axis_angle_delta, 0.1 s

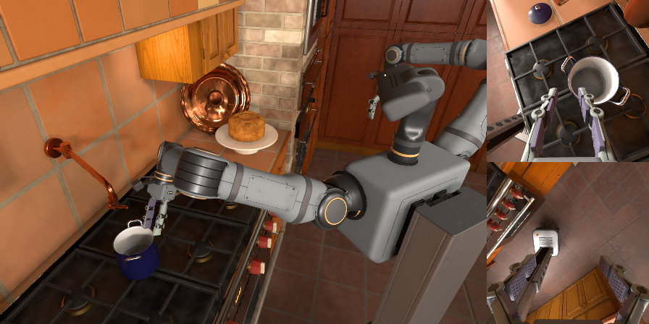R 402 -337 403, 0 0 -100, 0 -100 0, 106. L 394 567 228, -25 44 -86, 92 37 -8, 38. Camera -344 629 900, 75 -38 -54, -45 -89 0

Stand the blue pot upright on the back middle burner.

right position: 0.0 0.0 0.0
left position: 0.3 -0.2 -2.2; rotation: 0.11 -0.63 0.77 7.8
